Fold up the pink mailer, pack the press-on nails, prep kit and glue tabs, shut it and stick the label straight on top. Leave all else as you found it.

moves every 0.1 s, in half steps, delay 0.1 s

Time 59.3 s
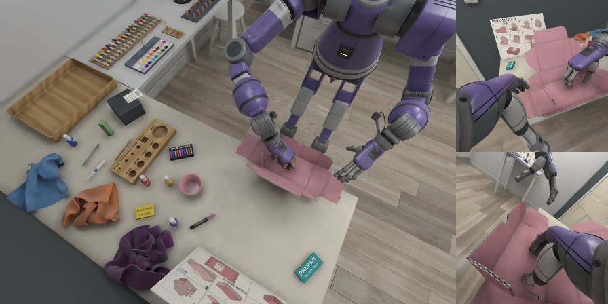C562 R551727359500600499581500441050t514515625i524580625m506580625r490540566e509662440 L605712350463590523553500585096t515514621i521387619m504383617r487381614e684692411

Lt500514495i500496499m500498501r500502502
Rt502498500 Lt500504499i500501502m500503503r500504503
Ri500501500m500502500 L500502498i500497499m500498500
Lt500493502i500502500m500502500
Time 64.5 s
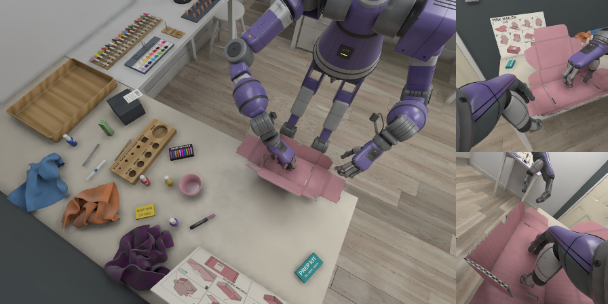C562 R551727359500600499580499441053t515513625i524580626m506582626r490540566e509662440 L604714351463590523552500586045t515481624i521422626m504420625r488420621e684692412

Rm500501500 L448566505t500496499i500503499m500501499
L451546489t501487498i500507499m500503499
L460518467t500499500i500501500m500501500
Rm500500501 L463502459t500504501i500499501m500502501
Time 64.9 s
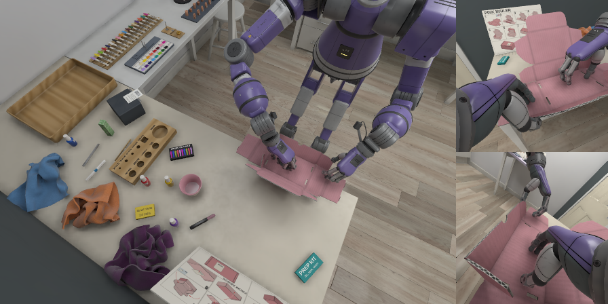C562 R551727359500600499581500441053t515513624i524581625m506582625r490540566e509662440 L594724349463590523552500585035t515475624i521428625m504423625r488424622e677695413

L460500465t499508501
Rm501500501 L453500481t500504500m500501500
Rm501500501 L448500495
Rt501496501m501499501 L449500511
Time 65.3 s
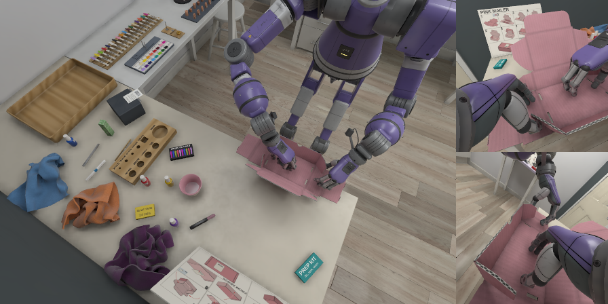C562 R551727359500600499581500441053t515513624i524580625m506582625r490540566e509662440 L585724343463590523552500585044t513484624i521425626m504425625r488424622e668697405

L455502519t502499500i500499500
L494502500e502500496
L538502472t503500500i500498500m500498500r500499500
Rm500498500 L559502454
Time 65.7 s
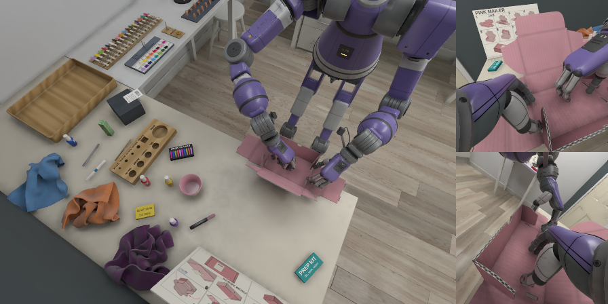C562 R551727359500600499580499441053t516513625i524580625m507582626r490540566e509662440 L581724344463590523552500585044t515484624i521424626m504425625r488424622e663698405

L558500448t501501500i500498500m500498500r500497500
Rt500496500 L542500441t499501500i500498500m500498500
Rt500501500i500498501m500498500 L524500433t499501500m500498500
Rt500507499i499496500m500495499r500500498 L497500430t499501500i500498500r500498500
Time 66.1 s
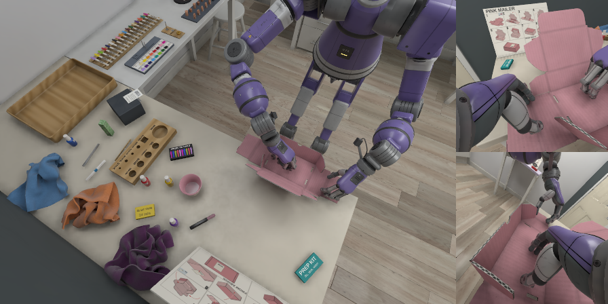C562 R551727359500600499580500441053t515513625i524580625m506581625r490540566e509662440 L592725332463590523552500585047t515484624i521422626m504422625r488421621e671695398

Rt500511499i499494500m500493499r500500497 L470500436
Rt501510499i500495499m500495499 L460500469t500501500
Rt501507500i500496500m500499500r500500497 L462500503
Rt501505500i500497500m500502501r500500497 L462502522
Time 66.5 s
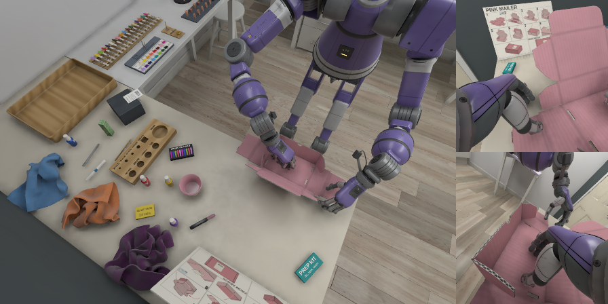C562 R550727359500600499580500441047t515515624i524579625m506575624r490540564e509662440 L586724322463590523552500585049t515485624i521421626m504421625r488420621e665692388

Rt500502500i500499500m500503500 L464502526
Rm500503500r500501498 L488502529
Rt500501500 L514502537
Ri500500501r500500501 L519502543
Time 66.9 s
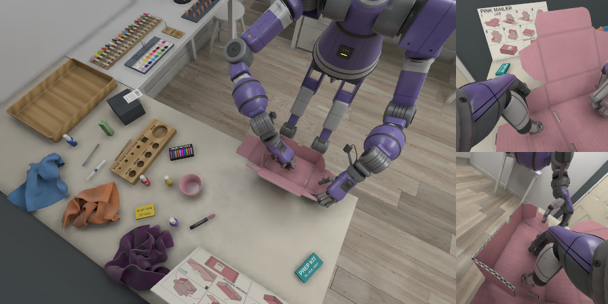C562 R550727359500600500580500441049t515515624i524579625m506578625r490541561e509662440 L582724328463590522552500586050t515486624i521420626m504421625r488420621e662694391

Rt500501500i500501500 L511502547
Rt500501500r500500502 L499502546
Rm500501500r500500502 L489502545t500502500i500501499m500498500r500498500
Rt501500500r500500502 L475502540
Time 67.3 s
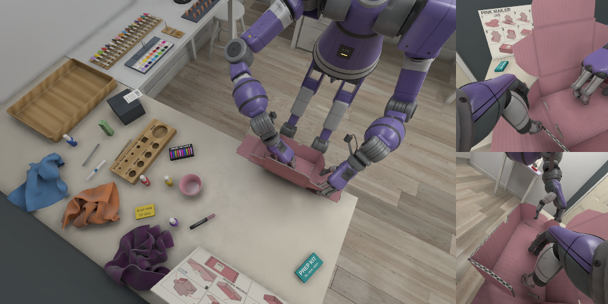C562 R550727359500600500580500441049t514514624i524579625m506579625r490541562e509662440 L584724338463590522552500586050t514485624i521419626m504421625r488420621e666696399

L466502536t501504500m500498500
L458502529t501508500i501496500m500495500r500495500
Rm500501501r500500501 L458502523t501508500i501495500
L471500514t502508500i501494500
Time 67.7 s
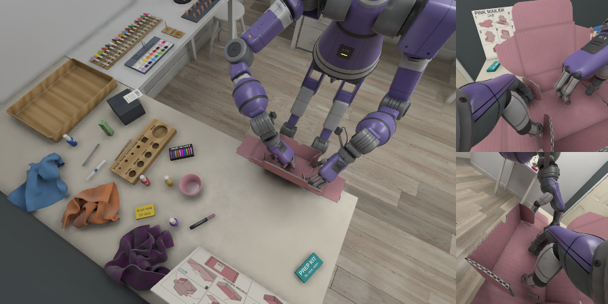C562 R551727359500600499581500441050t514514624i524579625m506579624r490541564e509662440 L576725346463590522552500586058t513490624i521417625m504417625r488416622e663698404

L488500505
hold
Lt502502500i501498501
hold
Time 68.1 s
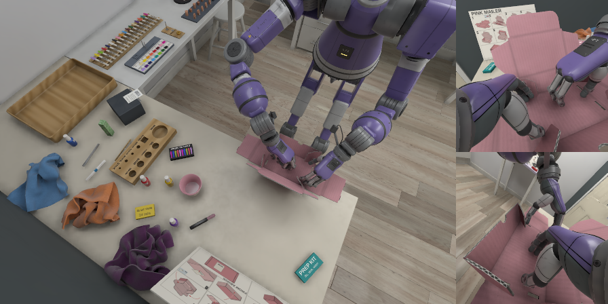C562 R551727359500600499581500441050t514514624i524579625m506579625r490541564e509662440 L574724347463590523552500586065t515494624i521414625m504415625r488414621e660698405

Lt502501500
Lt501500500i500499500
L500504500t500492500i499503500m500502500
Lt500485500i499507500m500503500
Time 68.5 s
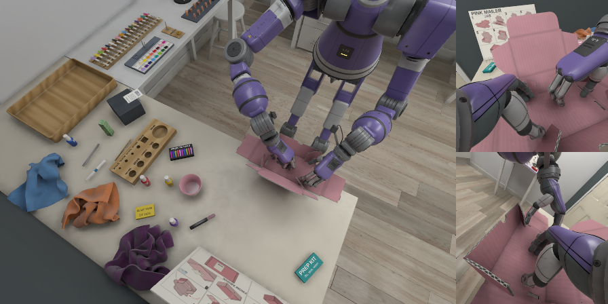C562 R551727359500600499581500441050t514514624i524579625m506579625r490541564e509662440 L574724347463590523552500585066t516494624i522413626m504415625r488414621e660698405

Lt500481499i499510500m500505500
L498502498t500490499i500506499m500502499
Lt501500500i500501500
Lt500507501i500497500m500498500
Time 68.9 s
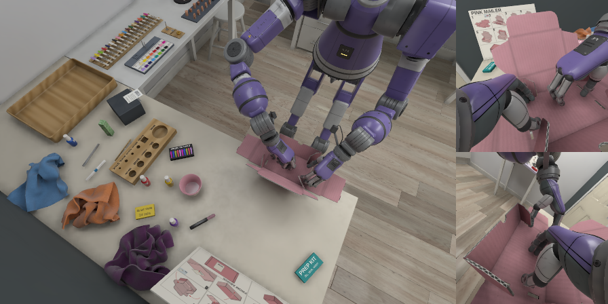C562 R551727359500600499581500441050t514514624i524579625m506579625r490541564e509662440 L574725347463590523552500586042t515477623i521422625m504419625r488414621e660698405

Lt500509501i500495501m500497501
Lt500508501i500496500
Lt500507500i500496500
Lm500499500
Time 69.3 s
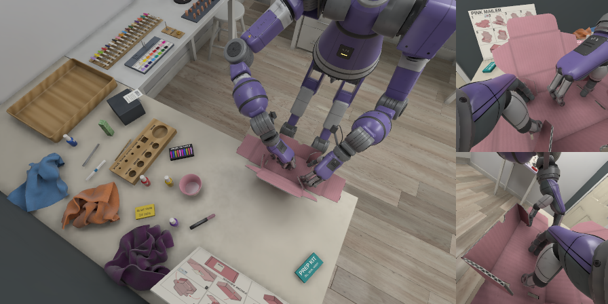C562 R551727359500600499581500441050t514514624i524579625m506579625r490541564e509662440 L574725347463590523552500586052t515484625i521419626m504416625r488414621e660698405

Lt500505500
Li500497500
Lt500504500
hold
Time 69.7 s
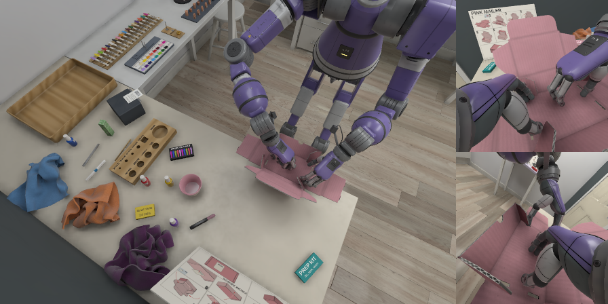C562 R551727359500600499581500441050t514514624i524579625m506579625r490541564e509662440 L574725347463590523552500586056t515487624i521417626m504415625r488414621e660698405

hold
hold
L525498486
L550494473500498500500t500503500
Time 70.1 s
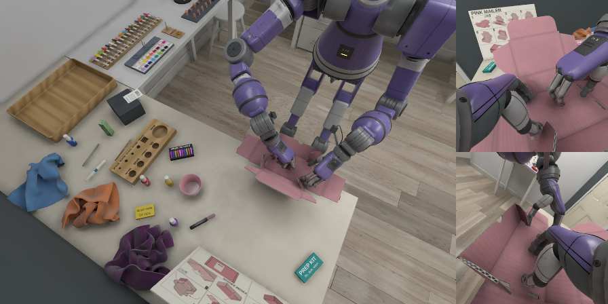C562 R550727359500600499581499441050t514514624i524579625m506579625r490541564e509662440 L574725347463590523552500585057t515487624i521417626m504415625r488414621e660698405

L558492468t500507500i500496500m500496500r500497500
L554494470t500504500i500498500m500499500r500499500
L537498482502498504500t500508500i500494500m500494500r500494500
L518502495503494508500t500503500i500498500m500498500r500498500
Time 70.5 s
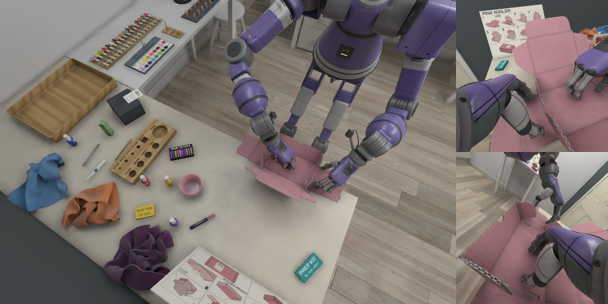C562 R551727359500600499581499441050t514514624i524579625m506579625r490541564e509662440 L587723340462590522551500586064t515493624i521413626m504413625r488412621e669696402

L510502501505494510500t500508500i500493500m500493500r500493500
L508504505505496510500t500503500i500497500m500497500r500498500
L508504503503496510500t501507500i500492500m500492500r500493500
L508504503503494510500t501503500i500497500m500497500r500497500
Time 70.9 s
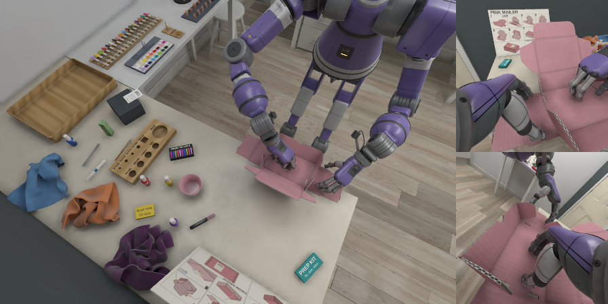C562 R551727359500600499581499441050t514514624i524579625m506579625r490541564e509662440 L589723341454586523547501588077t514499625i521407626m504407626r488407622e672696405

L508504503505494508500t500508500i500492500m500492500r500492500
L508504503505494510500t500503500i500497500m500497500r500497500
L508504505505496510500t500507499i500493499m500492500r500492500
L508504505503496510500t500503499i500497499m500496499r500496500
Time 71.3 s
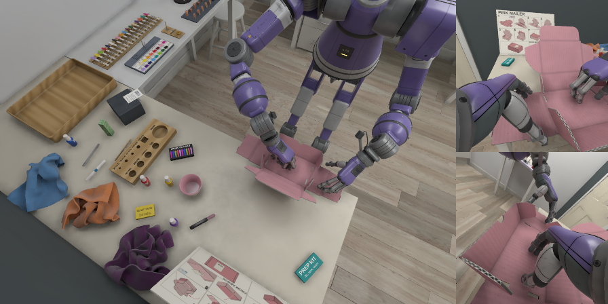C562 R551727359500600499581499441050t514514624i524579625m506579625r490541564e509662440 L591724342446581524544502590091t515506625i521400626m504401626r488400622e674696409

L508504503503496510500t500508497i500492497m500491498r500491498
L508504503505494510500t500504499i500499500m500498500r500499500
L508504503505494508500t500506497i500493496m500494498r500494498
L508504503503496508500i500494497
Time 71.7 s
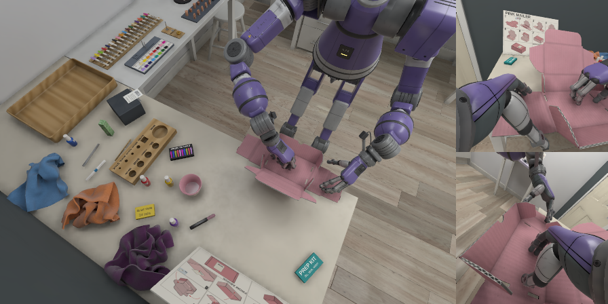C562 R551727359500600499581499441050t514514623i524579625m506579625r490541564e509662440 L592724343440576524540502592096t515513623i521396625m504393625r488393621e676696412

L508504503503496510500t500508495i500489494m500491495r500491495
L508504505505494510500t500504498i500496498m500496498r500497498
L508504505505494510500t500507497i500493496m500493496r500493495
L508504503505496510500i500497498m500497498r500497498
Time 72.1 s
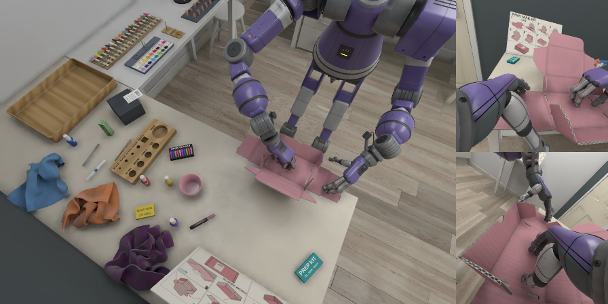C562 R550727359500600499581499441050t514514624i524579625m506579625r490541564e509662440 L594724344433570524536502593096t515519619i521387620m504386621r488386618e678695416

L508504503505496510500t499508495i500492494m500492494r500492494e501500516
L508504503503496508500t501511492i500488491m500489491r500488491
L504502502502498506500t499512490i500487489m500487490
Lt500508493r500491493
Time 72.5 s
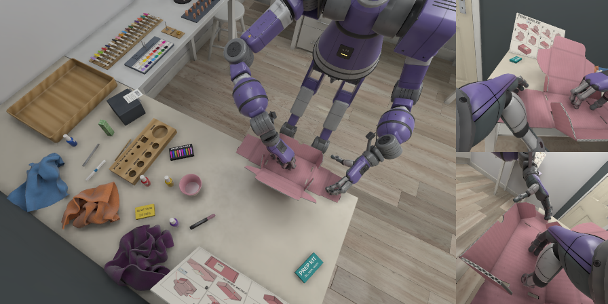C562 R550727359500600499581499441050t514514623i524579625m506579625r490541564e509662440 L596725345428565524533502594096t515530613i521377613m504377613r488376610e678695419

Lt500504495
hold
L494502500r500499499
L474504506
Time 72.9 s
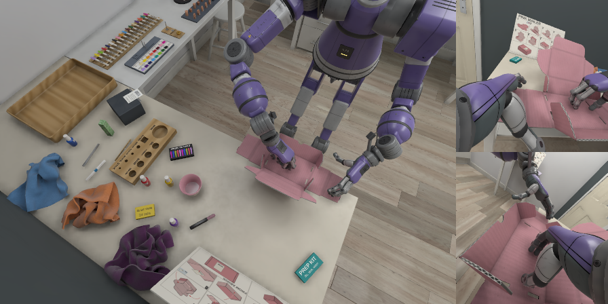C562 R550727359500600499581499441050t514514623i524579625m506579625r490541564e509662440 L595725345427564524533502594096t515536606i521371607m504370609r487370605e679695419

L453504515
L443504516
L443506512e476506492
L456506497e487504477
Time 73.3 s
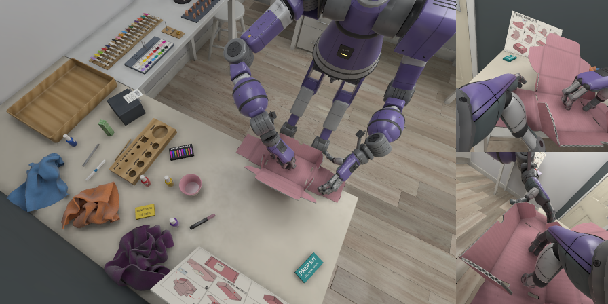C562 R550727359500600499581499441050t514514623i524579625m506579625r490541564e509662440 L585726348427564525534502594096t515536606i521371607m504370608r487369604e673697420

L473506482
L480504475500502500500
L482504473
L480506475500506500500
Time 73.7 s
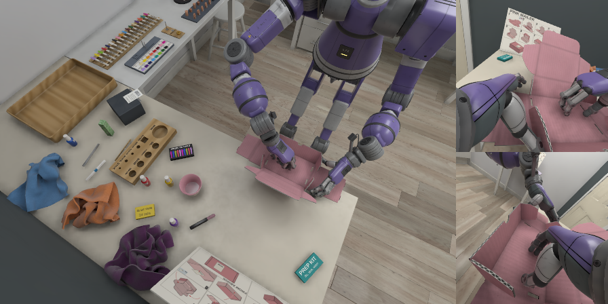C562 R550727359500600499581499441050t514514623i524579625m506579625r490541564e509663440 L579726345428564525535502594096t515537606i521371607m504370608r487369604e669698415

L477504480500512500500i500500501
L477502490500520498500t500499501
L478502501500526498500t500497504i500503503m500503503r500503503
L490498503500520500500t500496503i500502501m500502501r500504503
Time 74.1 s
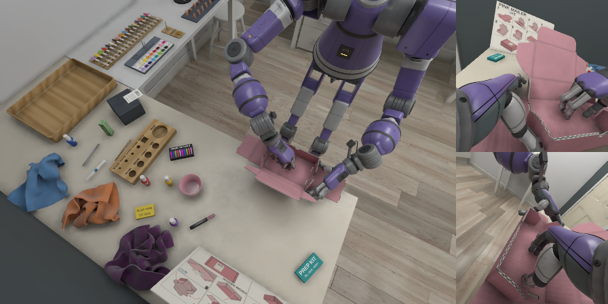C562 R550727359500600499581499441050t514514623i524579625m506579625r490541564e509663440 L575727342432565534546502589096t514537605i521370607m504370609r487369605e668697405

L502496504t501495504i500503501r500506505
L508494507500502502500t501495504i501503502m500502501r500505504
L510492507498502500500m500501501
L510492507498502500500t501498502
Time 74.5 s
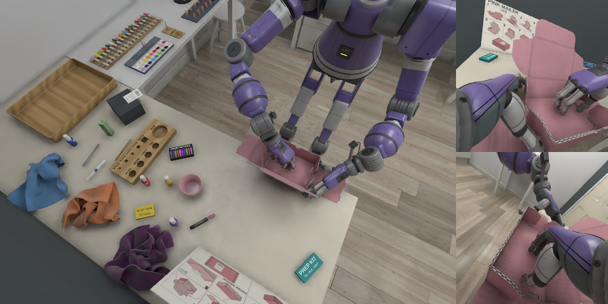C562 R550727359500600499581499441050t515514623i524579625m506579625r490541564e509663440 L576726344434564539552502586096t514533609i521373609m504373610r488376610e669696401

L510494505500502500500i500502502m500501501r500501501
L506498502t501496503i500503502m500502501r500502501
Lt500495503m500503501r500502502
L500500500t500494504i500504503m500503502
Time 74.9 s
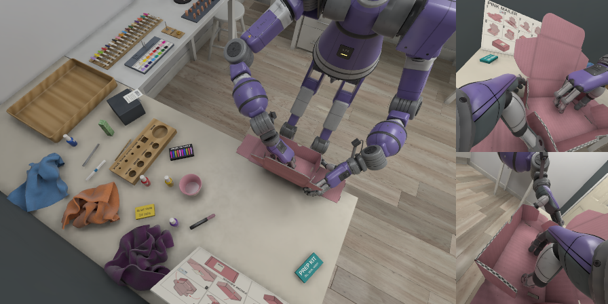C562 R550727359500600499581499441050t515514624i524579625m506579625r490541564e509662440 L578725345434564539553502585096t515531611i521374610m504374612r488377611e671695402

Lt500494504i500505503r500501501
L498502500i500505503m500502501
L496502502500496500500t501494503i500506503m500502501r500502501
L494502504t501493503i500506503m500503501
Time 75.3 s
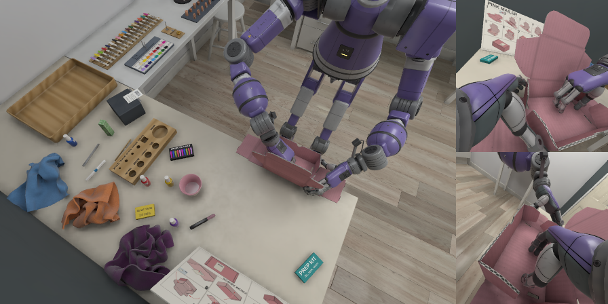C562 R550727359500600499581499441050t515514624i524579625m506579625r490541564e509662440 L578724345434565539552503585096t514527614i521377612m504377613r488379612e672695402

L492502503500496500500t502492504
L492504503m500502501r500501501
Lt504495504
Lt504498501i500502501m500500501
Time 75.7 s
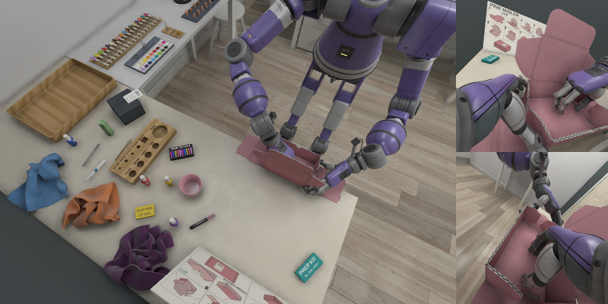C562 R550727359500600499581499441050t515514624i524578625m506579625r490541564e509662440 L578724345433565537551503586096t513523616i521380614m504380614r488380614e671696403

Lt504496502i500504503m500501502r500502501
Lt503493503i500506504m500502502r500502502
Lt503492504i500507504m500504502r500503502
Lt503490504i500508504m500504502r500503502
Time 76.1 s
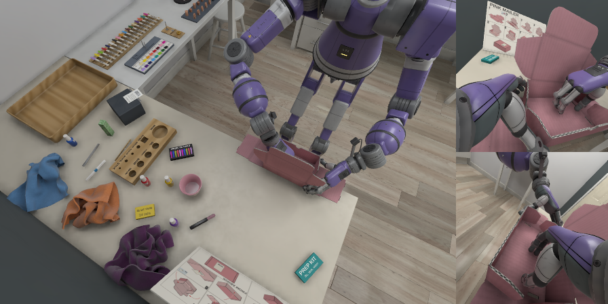C562 R550727359500600499581499441050t515514624i524578625m506579625r490541564e509663440 L577724345433565537551503586096t514523616i520382615m504381616r488382615e671696403

Lt503489505m500504502
Lt503488504i500506503
Lt503488504i500507503m500503501r500502501
Lt503487504i500507503m500503501
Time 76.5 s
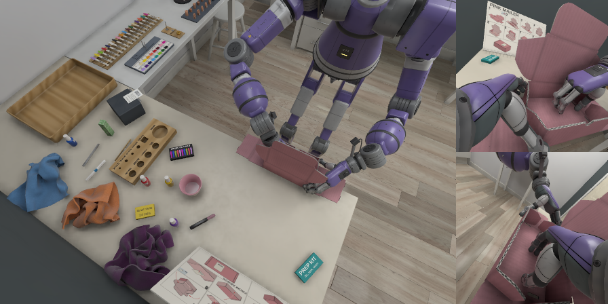C562 R550727359500600499580499441050t515514624i524578625m506579625r490541564e509663440 L577724345433565537551503586096t515518619i520386618m504386618r488385617e671696403

Lt502486504i500508503m500503501r500502502
Lt502485505i500509504m500503502r500502501
Lt502483505m500504502r500502501
Lt502482505i499510504m500505502
Lt502479505i499512505m500506503r500502501
Lt502477505m500507503
Lt502476505i500513505r500502502
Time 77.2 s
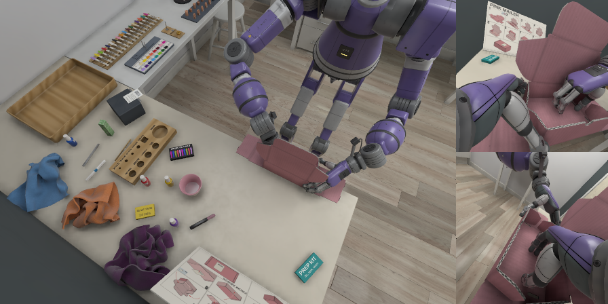C562 R550727359500600499580499441050t515514624i524578625m506579625r490541564e509663440 L577724345433564537550503586096t514517620i520387619m504389620r488388619e671696404

Lt502474505i500515505m500509503r499502502
Lt502472505i500516505m501510503r499502502
Lt502471505i500517505
L494504502502500500500
Lt502469505i499517505m501511502r500502500
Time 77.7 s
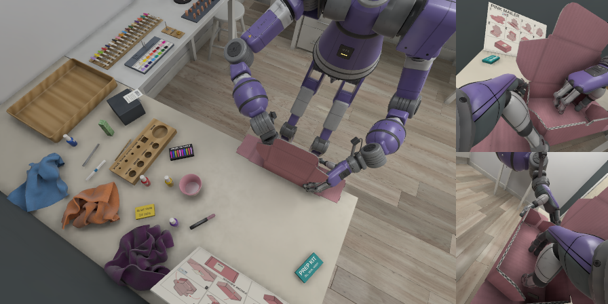C562 R550727359500600499580499441050t515514624i524578625m506579625r490541564e509663440 L578724345433564537550503587096t515516620i521387620m503389622r488390621e671696404

R500516506
R499504508 Lt502468504i499518505m501512502r500503501
R501484512
R503444512 Lt501466503i499520505m501513502r499503501
R501412512500502500500t500499501r500500502
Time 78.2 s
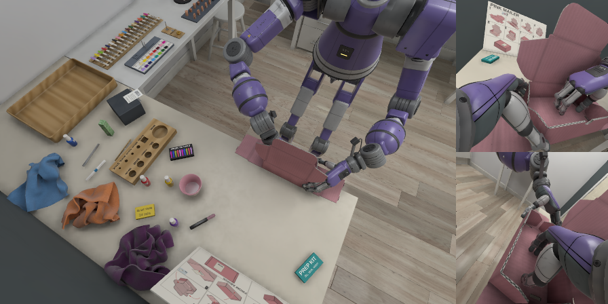C562 R551726361500600500581500441050t515514624i524580625m506580625r490541564e508662441 L577724345433564537550503586096t516514621i521386619m503389622r488391621e671696404

R491420521502514498500e468460528 Lt499466503m501515503r499504501
R480442531504526496500e467466544 Li498523507m501516503
R472462536504532494500t500501500e472476554 Lt498465502i498524507m501517503
R470476536504534494500t500501500
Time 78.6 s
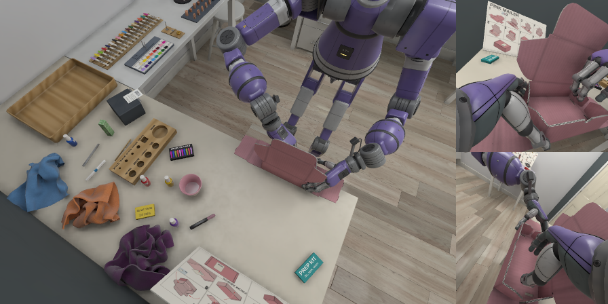C562 R549710365501600501574500433051t515513625i524580625m506580625r490541566e501654447 L577724345433564537550503586096t517513622i521385619m503389622r488392621e671696404

R468482536504536496500 Lt497463502i499525507m502518503r499504501
R465486540502534496500t500498500i500502501m500502500
R453496549500530494500t500498500
R440510558499524492500t500497500i500502500m500503500
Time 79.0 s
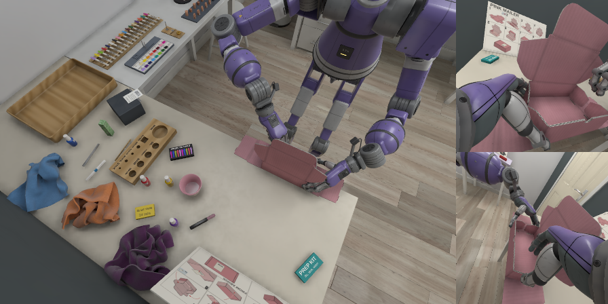C562 R542705374505600502554499416051t515514625i524580625m506580625r490541566e497651460 L577724345433564537550503586096t517513622i521385619m503389622r488393621e671696404

R434522564497514490500t500497500i500503500m500503500 Li498524507r499504502
R434528562495506490500i500502500
R434532560495504492500t500495500i500504500m500504500
R434532558495502492500t500497500i500502500m500502500 Li498523506m502519502r499505501
